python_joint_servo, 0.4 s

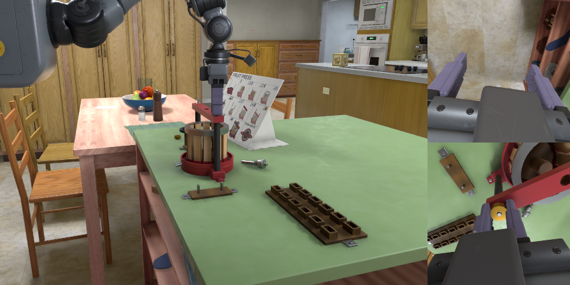R joints 139 42 66 127 59 20 3, -63 -584 199, 0 1 -100, 99 -11 0, 24. L joints 156 7 -138 120 -29 42 -162, 387 63 298, 0 0 -100, 0 -100 0, 94. Torso joints 563. Base. Camera -1043 -420 380, 95 -15 -27, -16 -99 0
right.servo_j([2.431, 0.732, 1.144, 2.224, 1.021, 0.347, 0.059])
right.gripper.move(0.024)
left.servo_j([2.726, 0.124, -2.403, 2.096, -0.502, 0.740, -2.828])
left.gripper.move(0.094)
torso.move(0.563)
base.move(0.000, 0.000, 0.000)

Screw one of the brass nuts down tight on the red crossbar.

right.servo_j([2.508, 0.705, 1.138, 2.227, 0.938, 0.364, 0.938])
right.gripper.move(0.016)
left.servo_j([2.726, 0.124, -2.402, 2.097, -0.502, 0.740, -2.827])
